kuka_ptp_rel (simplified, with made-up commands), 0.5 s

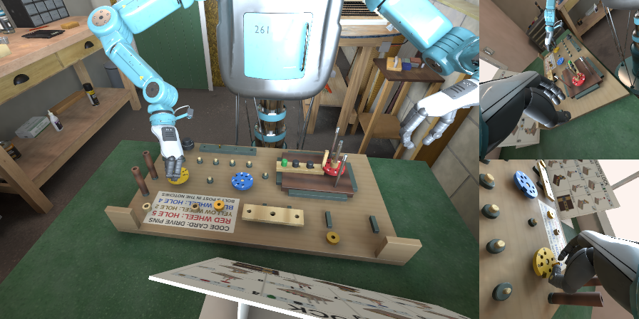R joints 59 58 -88 108 16 -40 43, 502 -255 844, 26 -19 -95, 82 56 11, 5, tips 18 33 106, 18 62 108, 6 44 74. L joints 38 48 -14 92 87 -95 -58, 460 322 981, 0 0 -100, -20 98 0, 26, tips 15 -26 124, 24 -68 126, 6 -68 125. Torso joints 342. Base. Camera 925 5 1306, -74 -12 -66, -14 99 -3

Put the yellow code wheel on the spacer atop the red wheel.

R: PTP_REL {A1 3.29, A2 1.27, A3 1.06, A4 2.92, A5 10.49, A6 -3.74, A7 0.00}
R: GRIP(5.2)
R: SET_middle({middle_x 0.0, middle_y 0.0, middle_z 1.3})
L: GRIP(26.9)
